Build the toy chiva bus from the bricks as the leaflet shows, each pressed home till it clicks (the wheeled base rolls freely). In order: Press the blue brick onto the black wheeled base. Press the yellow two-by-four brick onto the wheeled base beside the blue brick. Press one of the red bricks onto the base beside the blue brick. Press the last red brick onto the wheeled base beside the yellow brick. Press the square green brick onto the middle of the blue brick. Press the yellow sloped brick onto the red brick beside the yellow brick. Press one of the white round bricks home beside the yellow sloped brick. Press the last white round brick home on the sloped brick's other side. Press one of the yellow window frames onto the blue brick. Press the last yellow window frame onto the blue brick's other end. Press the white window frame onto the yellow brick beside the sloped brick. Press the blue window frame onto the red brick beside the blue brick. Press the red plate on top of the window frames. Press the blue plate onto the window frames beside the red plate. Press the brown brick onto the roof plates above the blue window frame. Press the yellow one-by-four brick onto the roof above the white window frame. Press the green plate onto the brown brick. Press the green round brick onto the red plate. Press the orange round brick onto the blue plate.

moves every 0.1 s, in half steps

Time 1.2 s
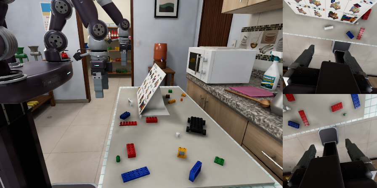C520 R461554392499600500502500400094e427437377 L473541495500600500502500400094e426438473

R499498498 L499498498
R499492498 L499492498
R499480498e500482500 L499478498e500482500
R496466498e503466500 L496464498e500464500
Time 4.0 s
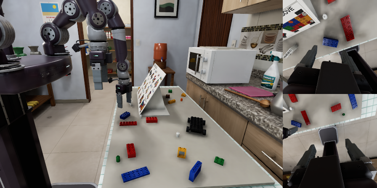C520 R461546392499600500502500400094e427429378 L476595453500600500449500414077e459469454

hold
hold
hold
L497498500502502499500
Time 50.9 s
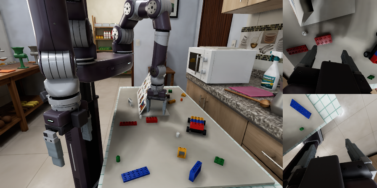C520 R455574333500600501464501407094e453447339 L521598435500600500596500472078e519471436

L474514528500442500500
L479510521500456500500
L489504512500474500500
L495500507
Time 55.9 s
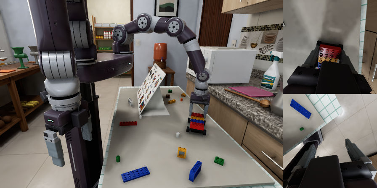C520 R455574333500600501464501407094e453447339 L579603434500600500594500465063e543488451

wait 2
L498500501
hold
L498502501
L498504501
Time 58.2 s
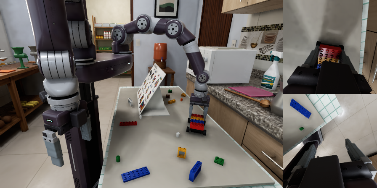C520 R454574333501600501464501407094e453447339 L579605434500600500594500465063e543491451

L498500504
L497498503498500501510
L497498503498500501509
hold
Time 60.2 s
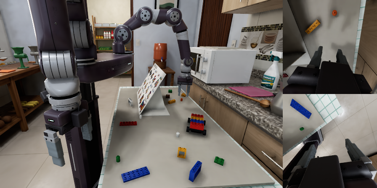C520 R455574333500600501464501407094e453447339 L573594494500600499597500475046e545472489

L491504611501494502500
L491508611502494499500
L491512609502494499500
L491514609
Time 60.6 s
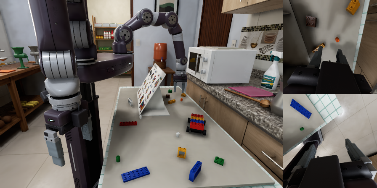C520 R455574333500600501464501407094e453447339 L571596517500600499598500479046e543474506

L491518609503496500500
L492520610503494500500
L492522610502494499500
L491520609502494499500
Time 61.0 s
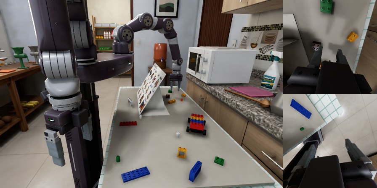C520 R455574333500600501464501407094e453447339 L569600540500600499599500483046e540481521

L491520609502494499500
L489520607501494502500
L491520603503494500500
L492516586
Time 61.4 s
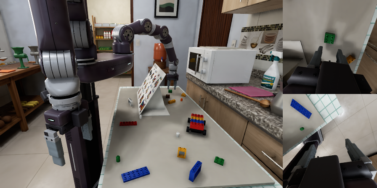C520 R455574333500600500464501407094e453447339 L567605561500600499599500487046e535491533

L494512563502498499500
L498504534
L499500511
hold
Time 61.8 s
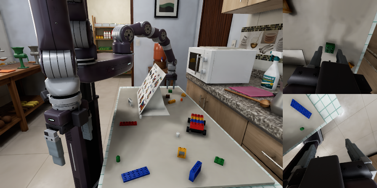C520 R455574333500600500464500407094e453447339 L566606568500600500599500488046e532496537

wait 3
L499498498
hold
hold
L499498498
hold
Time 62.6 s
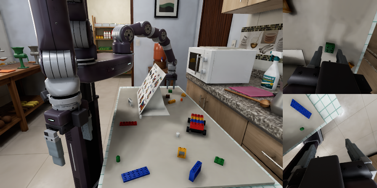C520 R455574333500600500464500407094e453447339 L566606567500600500599500488046e532496537

hold
L499512498
L497526497
L497530497
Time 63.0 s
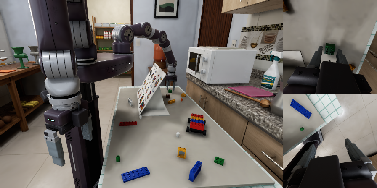C520 R455574333500600500464500407094e453447339 L566610567500600500599500488046e533499537

L499526498
L499516498
hold
hold
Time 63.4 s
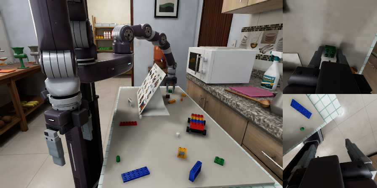C520 R455574333500600500464500407094e453447339 L566613567500600500599500488046e533502537

L498498501500500500476
L498498501
hold
hold
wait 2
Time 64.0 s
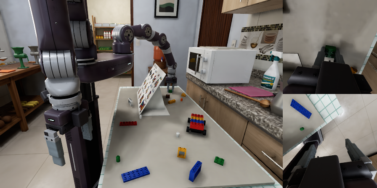C520 R455574333500600500464500407094e453447339 L566613567500600500599500488031e533503537

L499474490
L499452477
L498454443500502500500
L501470409500504500500
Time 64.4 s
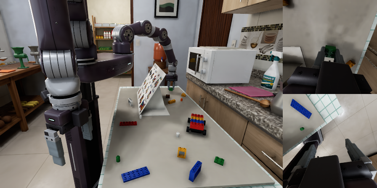C520 R455574333500600500464500407094e453447339 L567606561500600500599500488031e534493534

L502480392500506500500
L502484390498506501500
L501484391498506501500
L501484391e526466438
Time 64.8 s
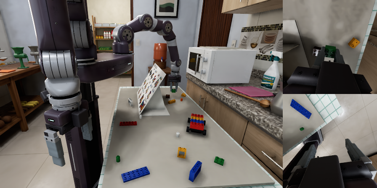C520 R455574333500600500464500407094e453447339 L568602538500600501599500483031e539483522

L499484389497504500500e525470434
L501484388497506500500e519472430
L502486390497506500500e515476426
L502484390e513478423
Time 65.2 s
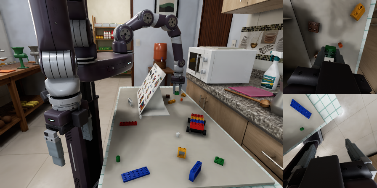C520 R455574333500600500464501407094e453447339 L569599515500600500598500480031e544477507

L502484390500504500500e510480420
Re498500510 L501484391500506500500e509484418
L501486391497506500500
L501486391497506500500
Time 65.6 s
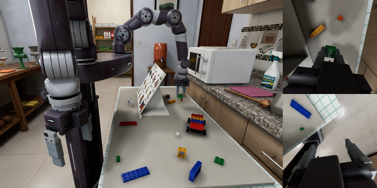C520 R455574333500600500464500407094e453447340 L570596492500600501597500476031e546473490

L502484390
L502484390498504501500
L502486390498506501500
L502488390497506500500
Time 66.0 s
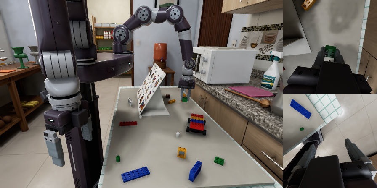C520 R455574333500600500464501407094e453447340 L571593468500600501596501473031e544471472

L504492391497504500500
L502496390497504500500
L502500390499506498500
L504502388499506498500
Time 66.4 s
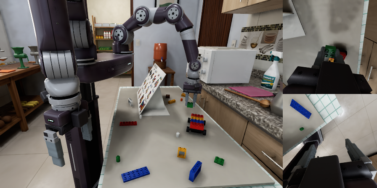C520 R455574333500600501464501407094e453447340 L572592445500600501595500469031e541474457

L504504391497506500500
L502508395
L502508414498504501500
L500506436
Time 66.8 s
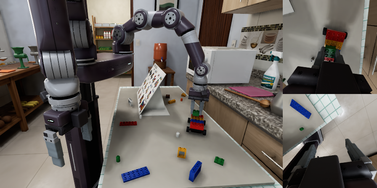C520 R455574332500600501464501407094e452447340 L573594423500600501594501466031e538480445

L501502467
L501500489
L500498500499500498500
hold
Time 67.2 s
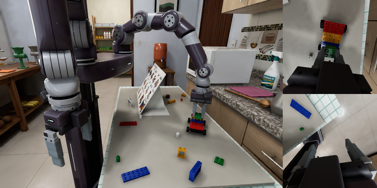C520 R455574333500600501464501407094e452447340 L573594419500600500594500466031e537482443

hold
hold
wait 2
L500498506
hold
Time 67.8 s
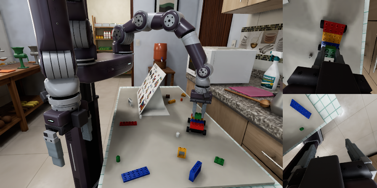C520 R455574333500600501464501407094e452447340 L573594419500600500594500466031e537482443

hold
hold
L500506503
L500512503
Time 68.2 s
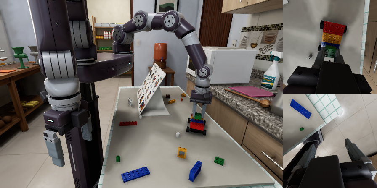C520 R455574332500600501464501407094e452447340 L573595419500600500594500466031e537483443

L500514503
L500512503
L500508503
L500506503
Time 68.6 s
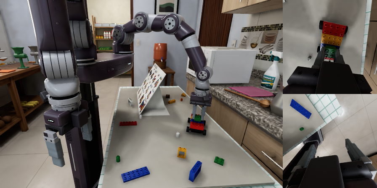C520 R455574333500600501464501407094e452447340 L573598419500600500594500466031e538485443

hold
hold
hold
L497498503
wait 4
L498500501
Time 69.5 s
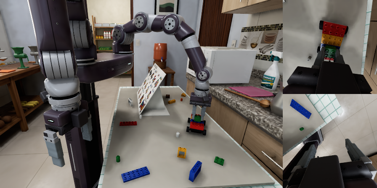C520 R455574333500600501464501407094e452447340 L573598419500600500594500466031e538486443

L498502501
L498504501
L498504501
hold
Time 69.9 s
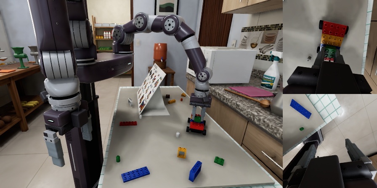C520 R455574333500600501464501407094e452447340 L573599419500600500594500466031e538487442

hold
L498502504
hold
L498506504
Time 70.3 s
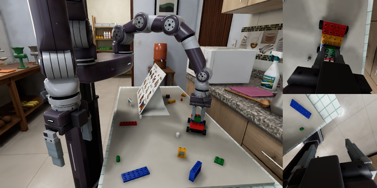C520 R455574333500600501464501407094e453447340 L573599419500600500594500466031e538487442

L498510501
L498514501
L498516504
L498516504
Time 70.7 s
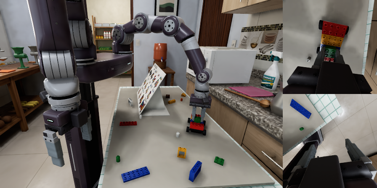C520 R454574333500600501464501407094e453447340 L573600419500600500594500466031e538488442

L498520504
hold
hold
hold
hold
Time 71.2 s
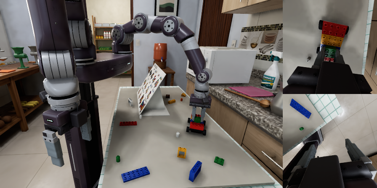C520 R454574333501600501464501407094e453447340 L573600419500600500594500466031e538488442

L498512504
L498504504
L498500504
L498498504500500500510
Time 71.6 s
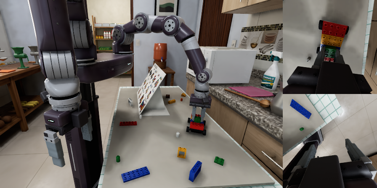C520 R455574332500600501464501407094e453447340 L573600419500600500594500466031e538487442

L498498504500500500509
hold
L498496501
hold
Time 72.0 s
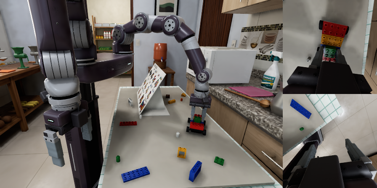C520 R455574333500600501464501407094e452447340 L573600419500600500594500466040e538487442

hold
hold
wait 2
L499474511
L502452527500502500500
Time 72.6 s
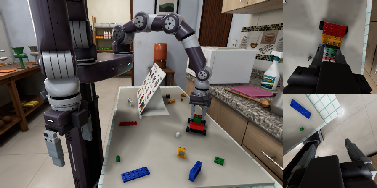C520 R455574332500600501464501407094e452447340 L573598419500600500594500466040e538485443

L508456562
L515474593500504500506
L518486609500506500500
L516488613500506500500
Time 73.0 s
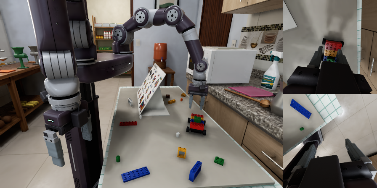C520 R455574333500600501464501407094e453447340 L576591436500600500593499463046e541476453

L516488613501504502500
L517486612501504502500
L516488613502506499500
L516490613502506499500
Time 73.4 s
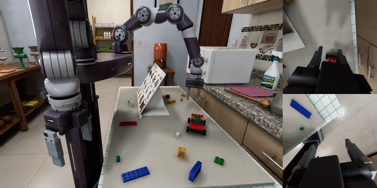C520 R455574333500600501464501407094e452447340 L579589463500600499591499459046e544472468

L516494613
L516498613501504502500
L517504615503506500500
L517508615502506499500
